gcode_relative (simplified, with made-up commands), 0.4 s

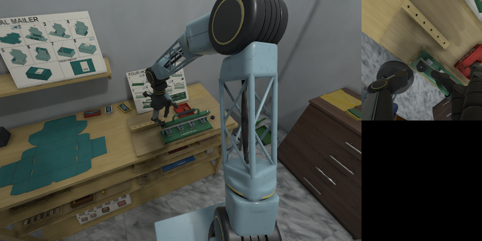R 683 117 984, 1 0 -100, 73 -69 0, 43, tips 0 -34 175, 30 117 163, 0 33 178, -30 119 162. Camera 19 183 1634, 68 -18 -71, -25 -97 0

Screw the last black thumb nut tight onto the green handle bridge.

G91 G1 X14.7 Y-69.7 Z30.2 A0.1 B0.0 C7.1 S42.4
M100 (index) 0.0 1.3 -1.2
M100 (ring) 0.0 1.5 -0.8
